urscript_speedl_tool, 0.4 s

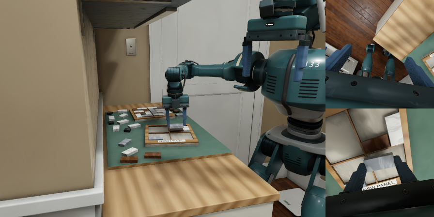R 57 321 980, 5 100 0, 100 -5 -1, 58. L 248 62 552, 0 100 0, -64 0 77, 110. Base. Camera 398, 0 25 97, 100 1 0

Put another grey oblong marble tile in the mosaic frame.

speedl(in_tool([-0.009, 0.011, 0.030, 0.11, -0.02, -0.14]), a=5) # right
rq_move(135) # right
speedl(in_tool([0.000, 0.000, 0.000, 0.00, 0.00, 0.00]), a=5) # left
rq_move(0) # left
set_base([0.000, 0.000, 0.000])
